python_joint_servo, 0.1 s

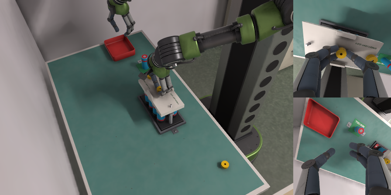R joints 1 -20 103 -36 -62 -115, 362 -285 904, 0 0 -100, -58 82 0, 35, tips 0 -26 145, 12 26 146, -12 26 146. L joints -25 -10 83 40 -55 107, 346 31 832, -1 1 -100, 16 -99 -1, 17, tips 0 17 145, 12 -17 146, -12 -17 146. Torso joints 829. Base. Camera 635 619 1557, -24 -60 -76, -90 43 -6
right.servo_j([0.025, -0.352, 1.804, -0.626, -1.079, -2.012])
right.gripper.move(0.035)
right.move_thumb(0.000, -0.026, 0.145)
right.move_index(0.012, 0.026, 0.146)
right.move_middle(-0.012, 0.026, 0.146)
left.servo_j([-0.444, -0.183, 1.449, 0.692, -0.963, 1.860])
left.gripper.move(0.017)
left.move_thumb(0.000, 0.017, 0.145)
left.move_index(0.012, -0.017, 0.146)
left.move_middle(-0.012, -0.017, 0.146)
torso.move(0.829)
base.move(0.000, 0.000, 0.000)

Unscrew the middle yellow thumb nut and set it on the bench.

right.servo_j([0.024, -0.352, 1.804, -0.626, -1.079, -2.011])
right.move_thumb(0.000, -0.027, 0.145)
left.servo_j([-0.509, -0.238, 1.498, 0.524, -0.696, 2.316])
left.gripper.move(0.002)
left.move_thumb(0.000, 0.007, 0.141)
left.move_index(0.012, -0.011, 0.144)
left.move_middle(-0.012, -0.011, 0.144)
